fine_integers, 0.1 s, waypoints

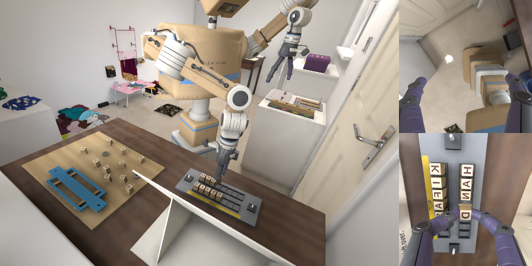R 470 -211 807, 0 0 -100, -50 87 0, 11, tips 0 -14 145, 0 13 146. L 308 202 1089, 0 0 -100, 0 -100 0, 126, tips 0 75 146, 0 -74 147. Base. Camera 802 -574 1292, -68 50 -54, 54 84 10
46956,-21097,80692,8067,-30358,-3,1092,0,-1410,14457,0,1342,14560,30840,20174,108949,-31411,13,-2,12610,0,7456,14602,0,-7403,14656,0,0,0

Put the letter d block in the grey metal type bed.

46993,-21094,78469,8032,-30224,-389,58,0,1351,12847,0,-2724,11813,30869,20174,108940,-31410,13,-19,12610,0,7456,14602,0,-7403,14656,-23,-4,1
